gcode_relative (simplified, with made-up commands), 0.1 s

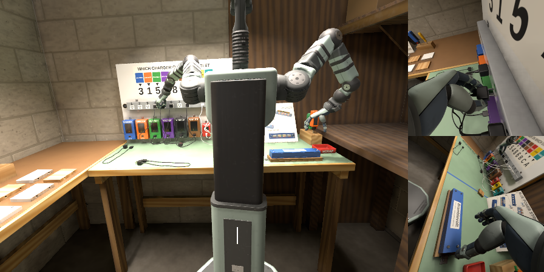R 331 -378 176, 0 0 -100, 43 90 0, 76, tips 13 -5 104, 18 83 105, 3 84 105, -10 84 102. L 568 588 285, 55 5 -83, 49 -83 27, 18, tips 11 -22 105, 22 -55 106, 5 -52 105, -8 -34 54. Base. Camera -835 -47 447, 94 22 -25, 22 -97 -5

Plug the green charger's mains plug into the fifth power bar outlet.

T1 G91 G1 X-0.5 Y-0.3 Z0.1
T2 G91 G1 X1.6 Y0.1 Z-0.1 A0.0 B0.0 C0.0 S2.9
